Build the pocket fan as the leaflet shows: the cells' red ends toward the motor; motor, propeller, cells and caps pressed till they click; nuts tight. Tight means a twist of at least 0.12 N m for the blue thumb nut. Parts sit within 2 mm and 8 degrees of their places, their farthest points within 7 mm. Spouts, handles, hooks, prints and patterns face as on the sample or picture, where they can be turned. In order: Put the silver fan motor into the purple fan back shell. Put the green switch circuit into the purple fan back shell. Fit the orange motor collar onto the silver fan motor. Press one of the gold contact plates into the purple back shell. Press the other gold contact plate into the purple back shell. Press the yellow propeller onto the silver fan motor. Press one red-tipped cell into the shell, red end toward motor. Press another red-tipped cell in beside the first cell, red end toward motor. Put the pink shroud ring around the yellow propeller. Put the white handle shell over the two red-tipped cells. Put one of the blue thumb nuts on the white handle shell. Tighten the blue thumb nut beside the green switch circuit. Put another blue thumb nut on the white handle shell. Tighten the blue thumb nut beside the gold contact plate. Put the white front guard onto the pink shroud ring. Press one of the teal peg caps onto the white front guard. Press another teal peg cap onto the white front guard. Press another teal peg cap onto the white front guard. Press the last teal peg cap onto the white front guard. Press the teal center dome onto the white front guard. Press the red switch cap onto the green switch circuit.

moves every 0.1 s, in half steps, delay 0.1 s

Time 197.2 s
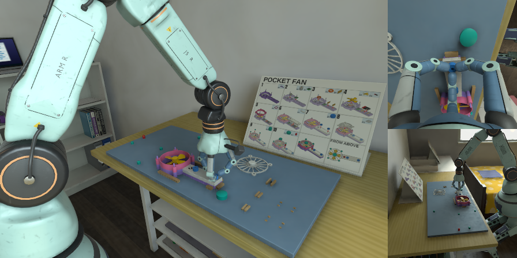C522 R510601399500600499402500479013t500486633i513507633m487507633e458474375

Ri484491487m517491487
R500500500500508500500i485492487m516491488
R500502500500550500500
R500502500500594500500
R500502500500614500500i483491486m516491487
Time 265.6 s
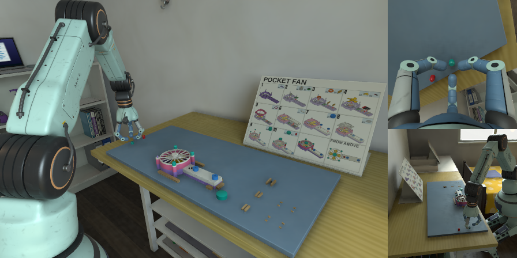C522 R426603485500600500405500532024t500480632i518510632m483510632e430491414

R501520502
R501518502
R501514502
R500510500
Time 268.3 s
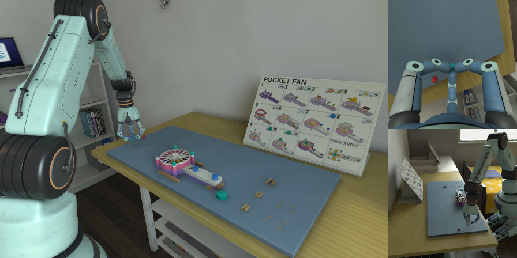C522 R430601480500600500403500523008t500488632i510506632m490506632e432487410

R565480404500438500500
R565486404497434499500
R566486401497430499500
R567486403499432498500
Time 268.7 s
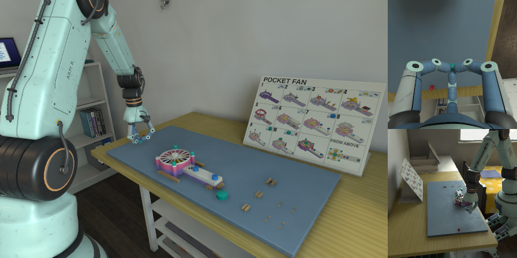C522 R442596462500600501401500485007t500488632i510506633m490506632e438476395

R567486403499436498500
R562488410499446498500
R554492421499456498500
R538498442497472499500
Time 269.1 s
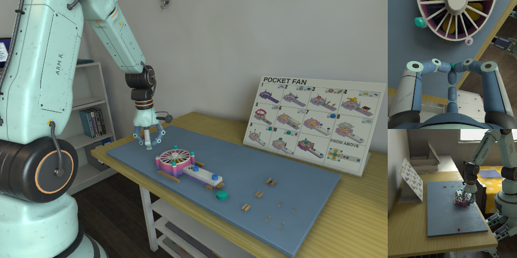C522 R457593439500600501422500437007t500488632i510506633m490506632e440469380

R525502463497486499500
R513506481
R506510494
hold
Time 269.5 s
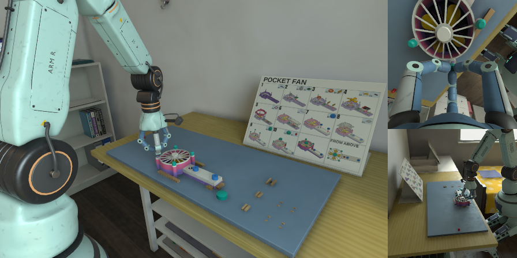C522 R463593429500600500432500427007t500488632i510506633m490506632e440467375

hold
R500500500
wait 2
R497502499
R496502500
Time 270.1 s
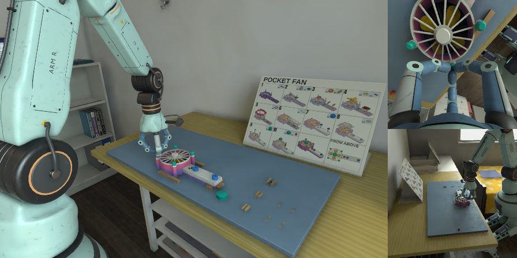C522 R464594429500600500432500427007t500488632i510506633m490506632e440468376

R497504499
hold
R500504500
R500506500
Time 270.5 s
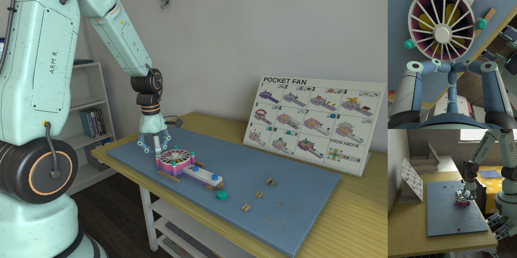C522 R463595429500600500432500427007t500488632i510506633m490506632e440468376

R500506500
R500506500
hold
hold
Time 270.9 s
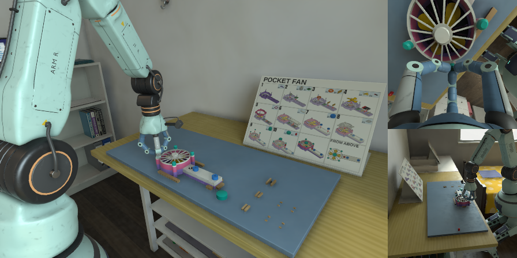C522 R463596429500600500432500427007t500488632i510506633m490505632e441468377

hold
R500506500t500508495i490493491m510493492
R500512500t500514490i482489483m517489484
R499516498t500518486i478486477m522487478
R499522498
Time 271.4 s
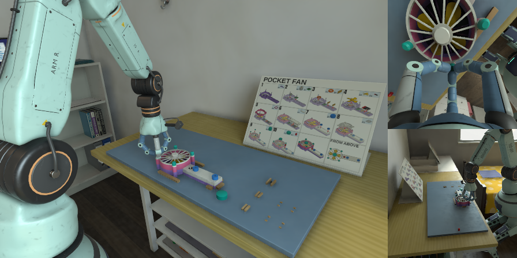C522 R463596429500600500432500427007t500488632i510506632m490505632e441468377

R499528498t500518486i477486477m523487477
R499534498
R499532498i477486478m523487478
hold
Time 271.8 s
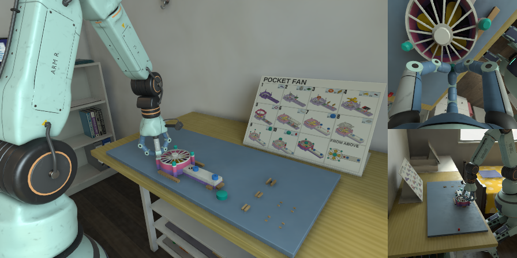C522 R463597429501600501432501427008t500488631i511507631m490506631e441469378

R499518498
R499508498
R499502498
R499500498
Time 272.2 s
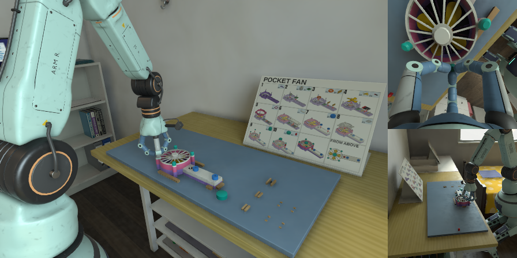C522 R463597429500600500432500427008t500488631i510506631m490506631e441469377

R499500498
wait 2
Rt500510494i487492490m513493490
Rt500500499i499500500m501500500
Rt500498500i502501500m498501500
Rt500496500i504502500m496502500
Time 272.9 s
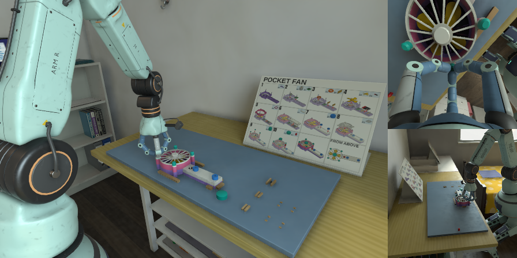C522 R463597429500600500432500427008t500488632i510506632m490505632e441468377

Rt500493500i506504500m494504500
hold
Rt500497500
hold
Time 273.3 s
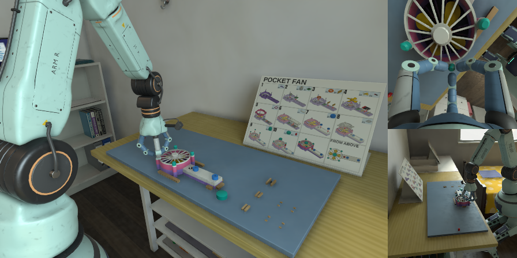C522 R463597429500600500432500427019t500481632i515509632m485508632e441468377

hold
hold
R515486489500506500500t500490501i509505500m491506500
R532474475500516500500
R559478451500542500500
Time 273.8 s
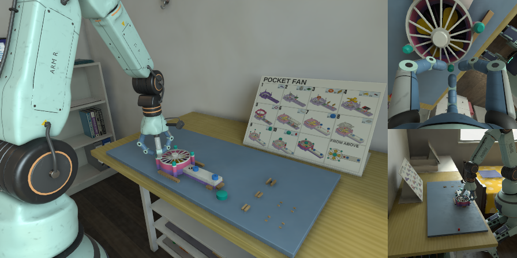C522 R465595427500600500429500429031t500476633i520512632m480511632e441468376

R583488431500568500500
R590494427500586500500
R590498427500598500500
R586500429497600499500
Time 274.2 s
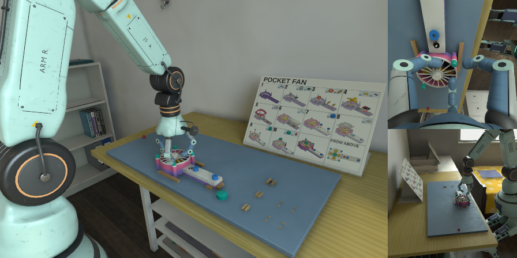C522 R482592413499600501403499476042t500470633i525515632m475515632e441466370

R584500430497600499500
R586500429497600499500
R586502429497598499500
R584516430499590498500
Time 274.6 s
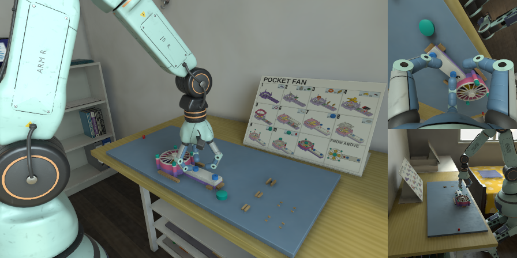C522 R500592397499600501412499548042t500470633i525515632m475515632e446467369

R577532436499576498500
R552540457497552499500
R525540479497528499500
R508530493499512498500
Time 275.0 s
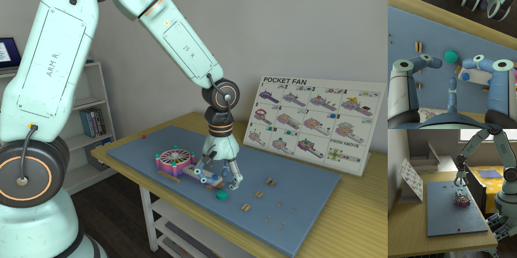C522 R513597386499600501444499583042t500470633i525515632m475515632e457471369

R502518499499504498500
R500508500
hold
hold
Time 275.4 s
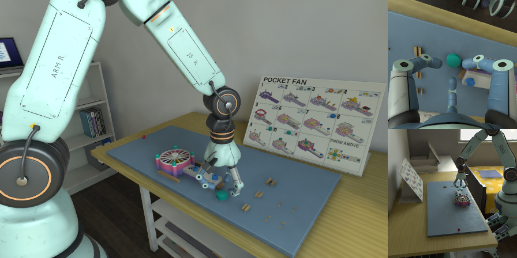C522 R514602385500600500448500585042t500470633i525515632m475515632e460473370

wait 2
R495510498
R492520498
R495520498
R498514501
